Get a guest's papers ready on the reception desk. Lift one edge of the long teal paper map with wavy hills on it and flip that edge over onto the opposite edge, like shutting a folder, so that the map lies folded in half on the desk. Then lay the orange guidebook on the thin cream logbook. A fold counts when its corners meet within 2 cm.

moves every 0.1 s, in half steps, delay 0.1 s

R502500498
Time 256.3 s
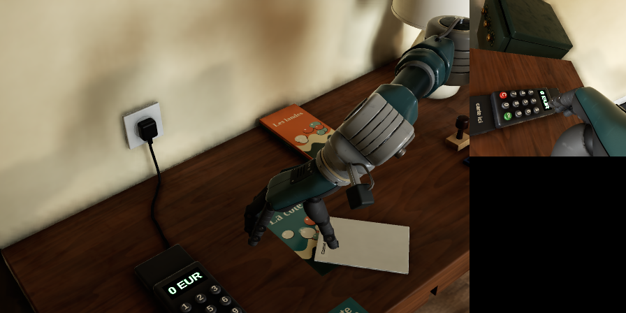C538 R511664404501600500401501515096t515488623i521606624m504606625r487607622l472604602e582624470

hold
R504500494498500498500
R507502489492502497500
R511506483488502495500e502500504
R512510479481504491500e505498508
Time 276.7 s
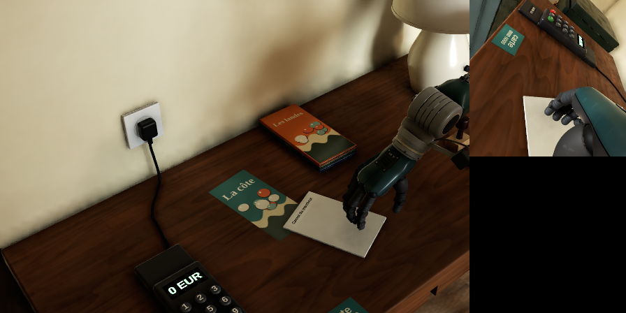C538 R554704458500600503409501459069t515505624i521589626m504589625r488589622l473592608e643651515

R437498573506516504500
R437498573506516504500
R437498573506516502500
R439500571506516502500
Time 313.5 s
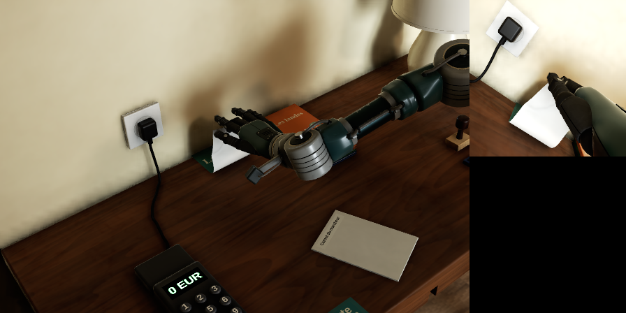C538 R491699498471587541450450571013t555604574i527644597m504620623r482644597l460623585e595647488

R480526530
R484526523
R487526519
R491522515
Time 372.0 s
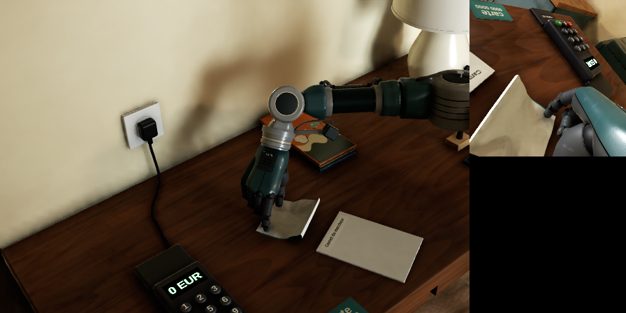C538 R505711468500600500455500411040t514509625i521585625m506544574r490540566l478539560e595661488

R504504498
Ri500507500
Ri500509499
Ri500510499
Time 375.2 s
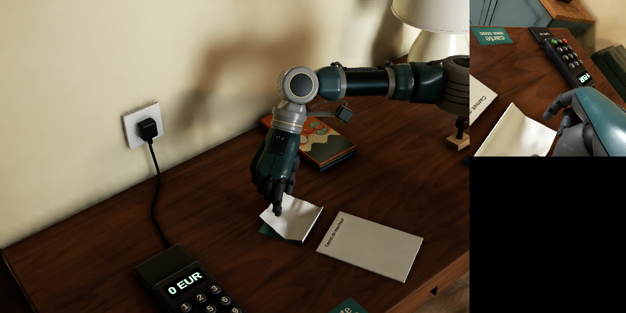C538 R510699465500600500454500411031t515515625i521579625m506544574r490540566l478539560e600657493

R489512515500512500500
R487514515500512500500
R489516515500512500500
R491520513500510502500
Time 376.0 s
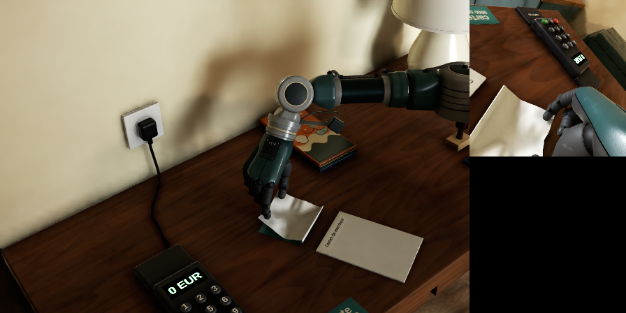C538 R506707469500600500444500417031t515515625i521579625m506544574r490540566l478539560e599660492

R502518498500500500500
R502514498
R502508496
hold
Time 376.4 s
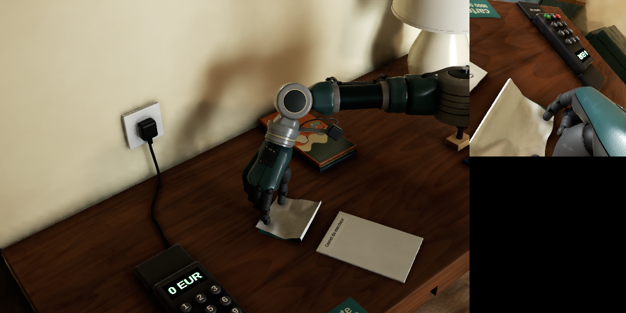C538 R506710470500600500444500417031t515515625i521579625m506544574r490540566l478539560e598661492

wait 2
R504500498
R504506498
R504510498
R502512498
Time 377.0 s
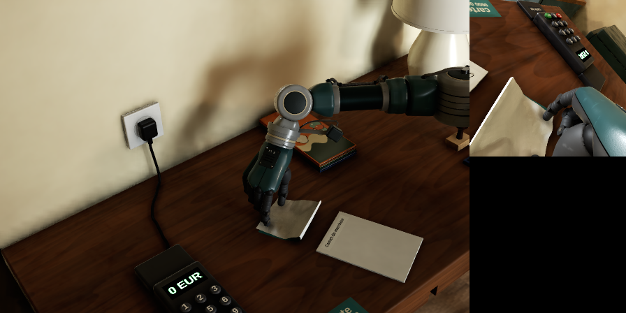C538 R506711469500600500444500417032t515515625i521579625m506544574r490540566l478539560e599662492

R502498498
hold
hold
hold
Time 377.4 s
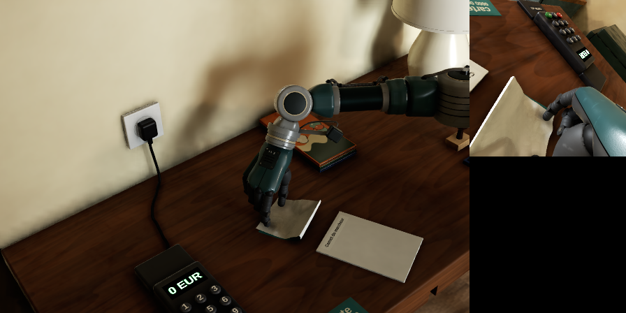C538 R506711469500600500444500417032t515515625i521579625m506544574r490540566l478539560e598662491

hold
hold
R502502498
R502506498
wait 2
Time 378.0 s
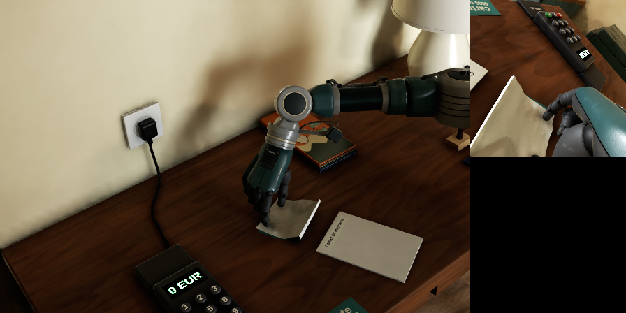C538 R506711469500600500444500417032t515514625i521579625m506544574r490540566l478539560e598662491

Rt501510500i500490500
Ri501491501
hold
hold
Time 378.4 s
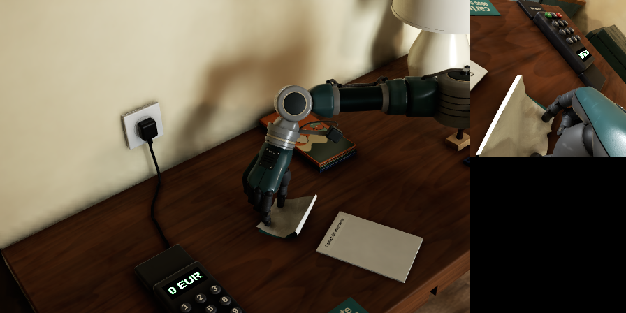C538 R506711469500600500444500417026t516519625i521575626m506544574r490540566l478539560e598662491

hold
hold
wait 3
R506498500
R506486500
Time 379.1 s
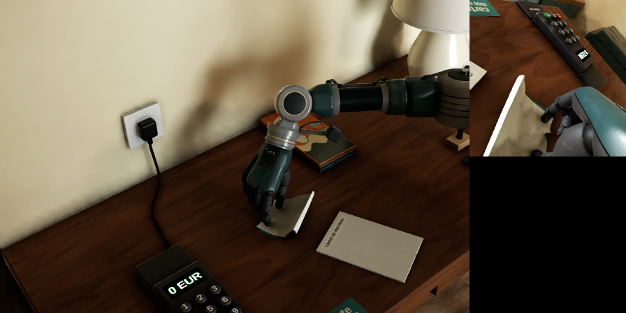C538 R505711469499600500444499417023t516521625i522574627m506544574r490540566l478539560e598662491

R508466495
R511450491
R519448487
R525458486
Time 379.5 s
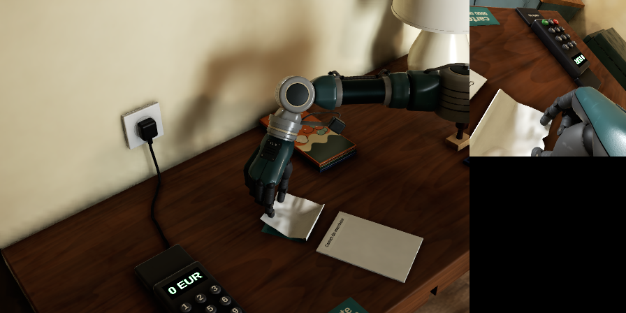C538 R507704469500600500444500417018t516524625i522570626m506544574r490540566l478539560e599660493

R523470486
hold
hold
R502498498
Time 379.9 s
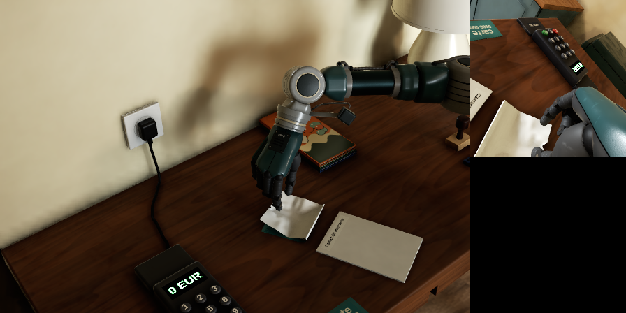C538 R510699467500600500444500417018t516524625i522570626m506544574r490540566l478539560e602658496

hold
hold
R504496496
R506492494
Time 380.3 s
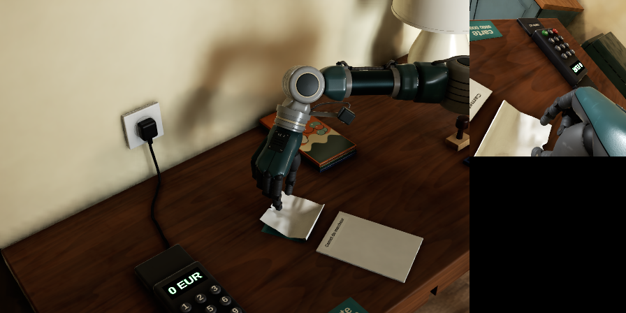C538 R510699467500600500444500417018t516524625i522570626m506544574r490540566l478539560e602658496

hold
hold
R504498498
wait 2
Rt499494500i499501499m499496502r500497503l502498503
Ri499504499m499500506r500502508l501501507
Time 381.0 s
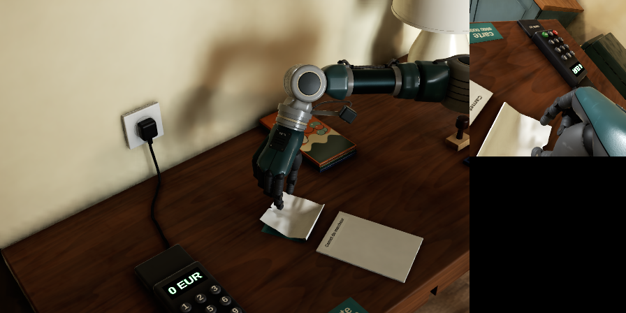C538 R511698467500600500444500417018t516524625i522570626m506544574r490540566l478539560e603658496

Ri499505499m499503509r499502508l499501507
Rt500498500i500504500m500504509r499502509l498501507
Rm500504509r499503509l498502507
Rm500505509r499504509l499503507
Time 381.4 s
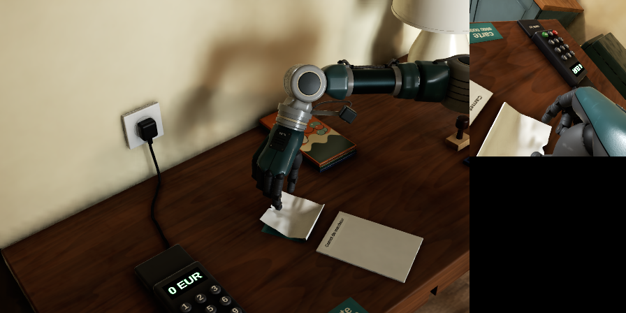C538 R511698467500600500444500417026t515518625i521574625m505545584r489541577l478539568e603658496

Rm499506509r500505509l500504507
Rm499507509r500505508l500504507
Rm500507508r500506508l499505507
Rm501508508r500507508l499505507
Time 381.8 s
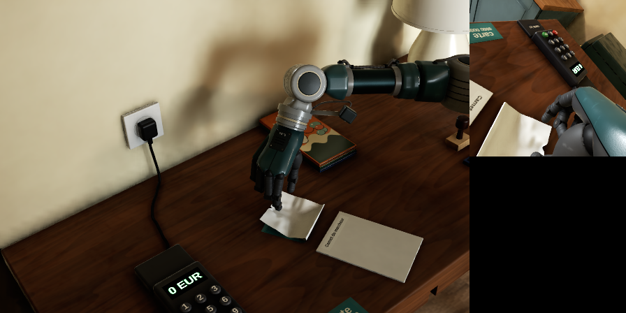C538 R511698467500600500444500417030t516518625i522575626m505552595r489546588l477544577e603658496

Rm500507507r500507508l499506507
Rm500505506r500507507l498504506
Rm499503505r500506506l500504505
R502500498496504498500m499502505r500504505l500503504
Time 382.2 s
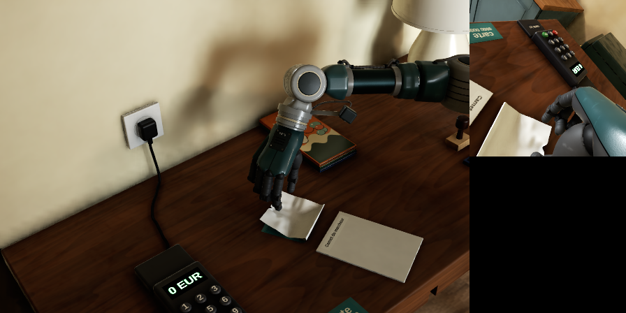C538 R511698467500600500444500417034t516518625i521575625m505559603r489554597l476550585e603658496

R500500498492510495500m500502504r500503505l501502504
R500500500485518489500m500502504r500502504l500502504
R500500500479522488500m500502504r500502504l500502503
R500502502475526486500m500502504r500502504l500502503
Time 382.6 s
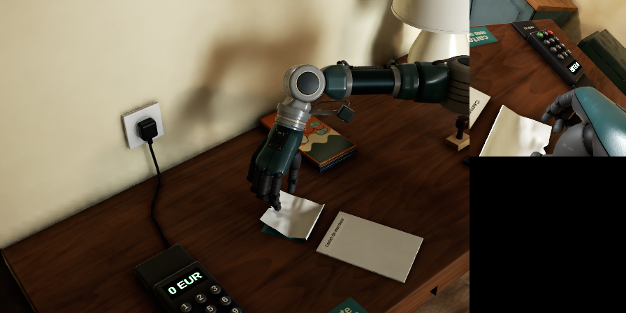C538 R511698466504600494439498421035t516518625i521575625m505562609r489559603l476553591e603658496

R498502502475528484500m500502504r499502504l500502503
R498502502475528484500m500502504r499502504l500502503
R500502500475526484500m500503504r500502504l500502503
R500504500475526484500m500503504r500503504l500502503
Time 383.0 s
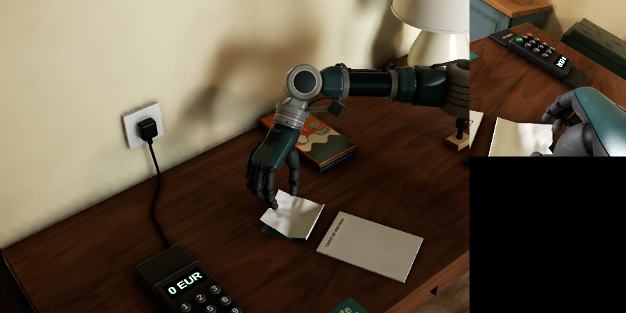C538 R510699467512596476425492434036t516518625i521575625m505565614r488561608l476555594e603661496

R500504500475528484500m500503504r500503504l500502503
R500504502477528484500m500503504r500503504l500502503
R502502502477528486500m500503504r500503503l500503503
R502502500475528486500m500504503r500504503l500503503
